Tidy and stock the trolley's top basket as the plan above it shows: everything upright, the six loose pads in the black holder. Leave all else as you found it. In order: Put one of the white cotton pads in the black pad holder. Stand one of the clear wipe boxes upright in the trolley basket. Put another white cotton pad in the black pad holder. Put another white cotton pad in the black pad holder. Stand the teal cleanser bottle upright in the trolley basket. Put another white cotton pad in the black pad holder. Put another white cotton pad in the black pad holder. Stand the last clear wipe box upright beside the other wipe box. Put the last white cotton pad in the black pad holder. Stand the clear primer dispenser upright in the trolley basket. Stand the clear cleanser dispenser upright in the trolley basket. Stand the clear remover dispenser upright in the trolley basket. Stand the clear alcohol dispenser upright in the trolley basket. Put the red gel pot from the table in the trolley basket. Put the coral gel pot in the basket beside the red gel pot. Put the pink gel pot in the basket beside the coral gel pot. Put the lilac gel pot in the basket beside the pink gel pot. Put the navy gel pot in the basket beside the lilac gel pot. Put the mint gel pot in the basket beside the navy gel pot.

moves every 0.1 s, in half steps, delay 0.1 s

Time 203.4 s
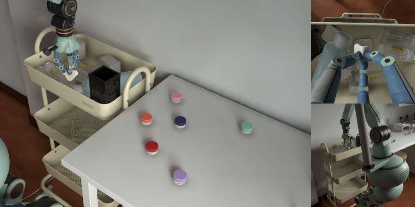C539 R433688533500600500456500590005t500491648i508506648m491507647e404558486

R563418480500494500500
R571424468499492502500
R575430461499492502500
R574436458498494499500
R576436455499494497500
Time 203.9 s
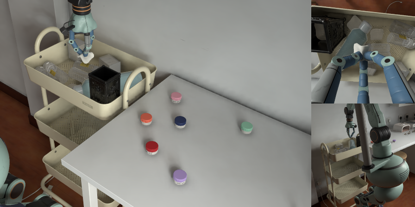C539 R451666527499600500450499586005t500492648i508506648m491507647e403552475

R573442451500492500500
R564466442500492500500
R549496437498492499500
R523534444498494499500
R502564459498496499500
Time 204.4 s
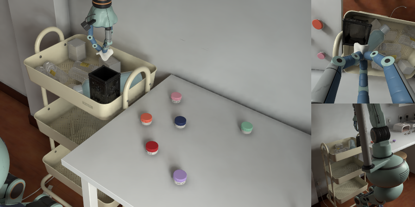C539 R468655512500600500444499583005t500492648i508507648m490507648e405551469

R495572478
R497564492
R498550499
R500534500
R500516500t500507496i492493494m509494495
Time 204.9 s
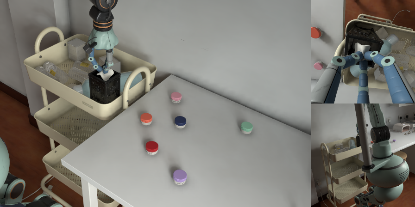C539 R469671506500600500442500582005t500492648i508507648m490507648e411554471

Rt500497498i501499497m500499497
R500500500t500491499i507502499m495502499
Rt500491499i507503499m494503499
Rt500492500i507503501m494503501
Rt500497500i503502500m497501500
